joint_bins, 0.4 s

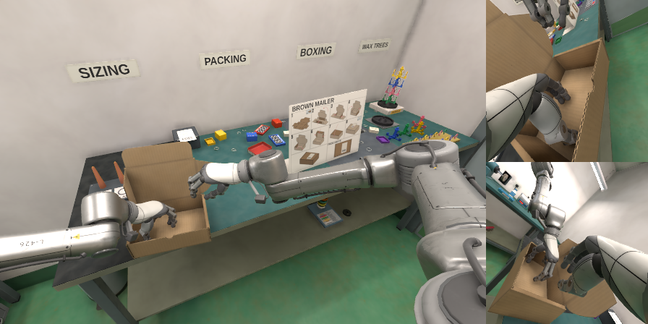R joints 54 65 -78 109 -2 4 63, 617 -101 968, 34 43 -83, 28 80 53, 23, tips 15 31 135, 26 70 135, 6 70 135, -11 44 71. L joints 73 46 -98 103 47 -29 41, 634 41 838, 2 0 -100, -56 83 -1, 65, tips 12 -9 133, 26 -90 135, 7 -91 135, -11 -43 69. Torso joints 734. Base. Head -23 37. Camera 133 -35 1447, 74 -31 -60, -39 -92 0

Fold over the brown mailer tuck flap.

103 119 167 162 118 49 140 57 128 128 128 128 128 128 128 128 128 128 128 128 128 128 128 128 128 128 128 154 128 128 128 128 128 128 128 128 128 128 128 128 128 128 128 128 128 128
